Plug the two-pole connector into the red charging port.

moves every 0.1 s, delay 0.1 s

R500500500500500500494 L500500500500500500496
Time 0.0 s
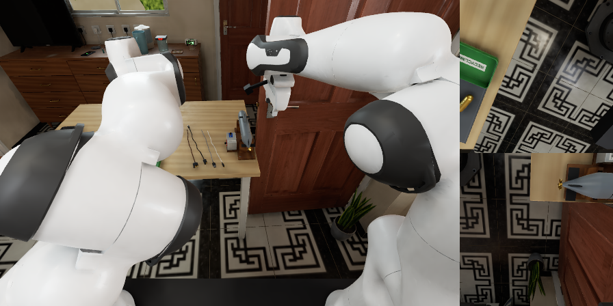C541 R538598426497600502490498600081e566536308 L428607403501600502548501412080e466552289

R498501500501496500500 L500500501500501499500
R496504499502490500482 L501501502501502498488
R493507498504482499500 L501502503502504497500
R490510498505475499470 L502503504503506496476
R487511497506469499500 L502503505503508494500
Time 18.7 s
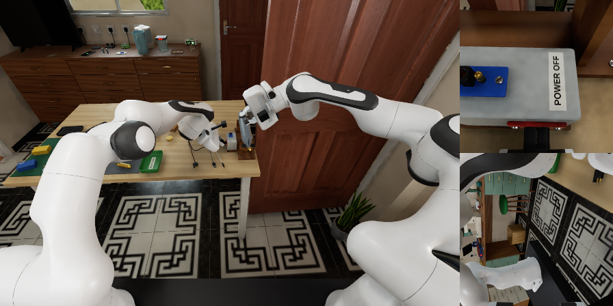C541 R512612429415548479544587520030e635586350 L490675469573568506508500400016e422589364

L497500501
L496500501
hold
L495500501
hold
hold
L498500501
L499500501500499500514
L500500501
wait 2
L500499499
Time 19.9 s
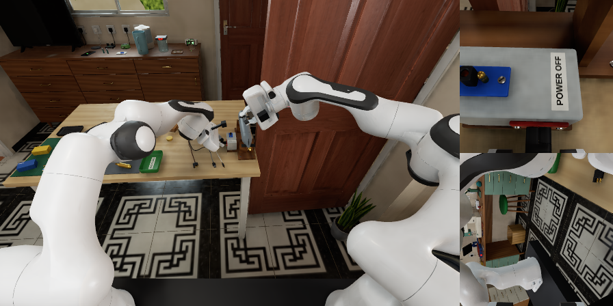C541 R512612428415548479544587520030e635586350 L490675469573568506508500400030e422589364

L497493499
L493486499
L487477498500498499500
L483470493500496498508
L477467488501491496500
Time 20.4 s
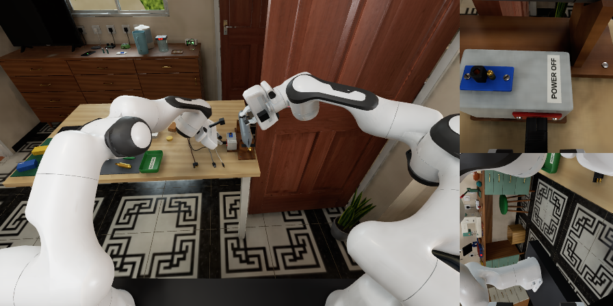C541 R512612428415548479544587520030e635586349 L488671469573568506509500400030e420584362

L474469483501487494513
L473473481501487494500
L476475483501488495511
L482481487500491496500
L488488491500494497500
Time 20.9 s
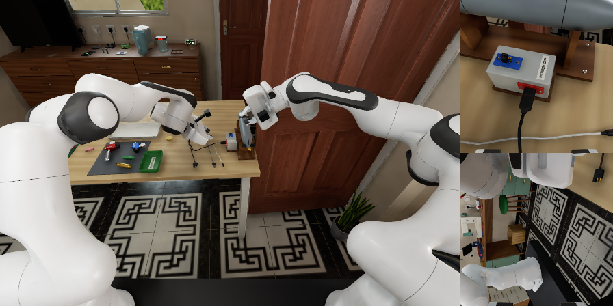C541 R512612429415548479544588520030e635586350 L475654461576561524529501404045e409563352

L494495496499497498500
hold
L500500500
hold
hold
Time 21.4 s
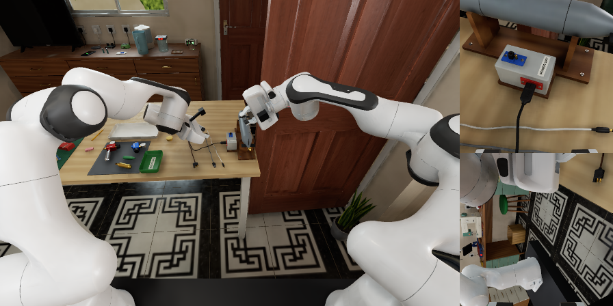C541 R512612428415548479544587520030e635586350 L470649457576558530537499407045e407559348

hold
hold
hold
hold
hold
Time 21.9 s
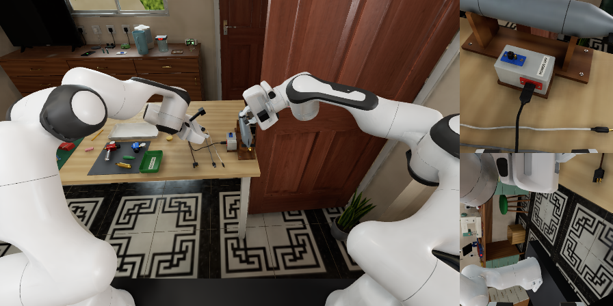C541 R512612428415548479544587520030e635586350 L470649457576558530537499407045e407559348

hold
hold
hold
hold
hold
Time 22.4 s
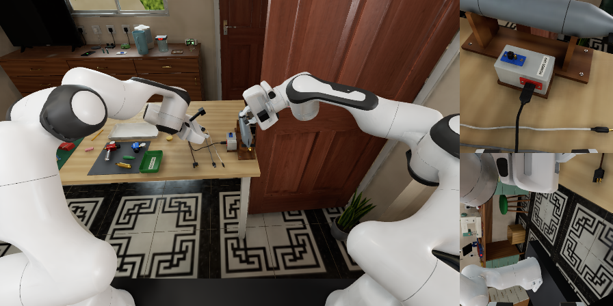C541 R512612428415548479544587520030e635586350 L470649457576558530537499407045e407559348

done
